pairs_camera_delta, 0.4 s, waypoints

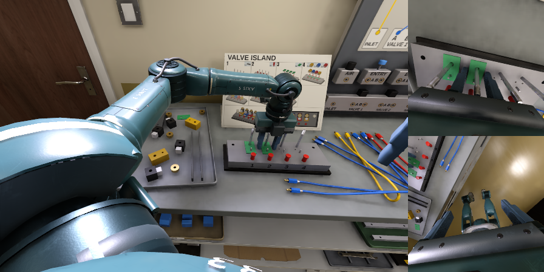R 264 49 173, 0 77 64, 70 46 -55, 110. L 214 32 586, 0 76 65, 100 4 -5, 39. Base. Head 46 40. Camera 1354, 0 -77 -64

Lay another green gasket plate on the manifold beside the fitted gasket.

R: position x=+0 y=+0 z=+0 | L: position x=-1 y=-8 z=-6 rotation rx=-0.5 ry=-0.5 rz=-0.2 grip=+9 | head pan=-0.1 tilt=+0.0
